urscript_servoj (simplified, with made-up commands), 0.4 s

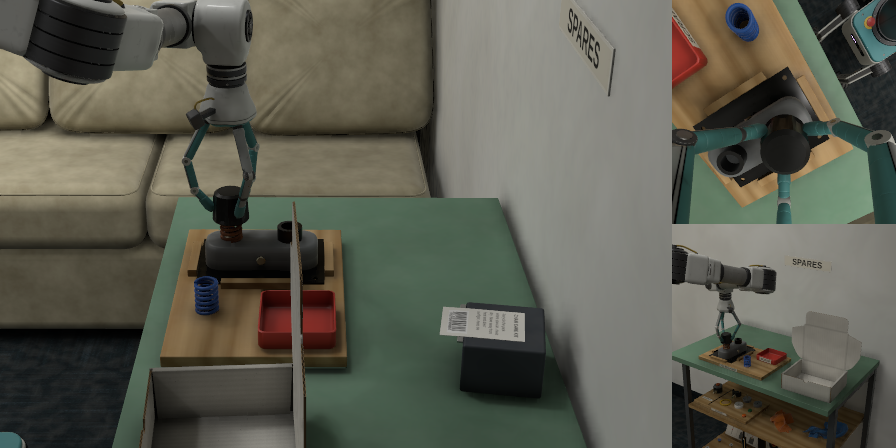R joints 75 25 -98 100 74 -78 -37, 541 -20 126, 0 0 -100, -41 91 0, 46, tips 0 -28 197, 26 15 198, -26 15 198. Torso joints 489. Base. Camera 557 -1605 862, 9 90 -44, 100 -9 1
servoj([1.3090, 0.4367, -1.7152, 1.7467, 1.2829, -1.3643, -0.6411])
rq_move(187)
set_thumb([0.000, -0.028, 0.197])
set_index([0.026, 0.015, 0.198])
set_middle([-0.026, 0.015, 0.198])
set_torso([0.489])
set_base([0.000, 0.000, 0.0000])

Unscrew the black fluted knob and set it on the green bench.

servoj([1.3798, 0.4207, -1.8054, 1.7488, 1.3268, -1.3040, -1.6750])
rq_move(209)
set_thumb([0.000, 0.004, 0.186])
set_index([-0.019, -0.011, 0.177])
set_middle([0.020, -0.010, 0.177])
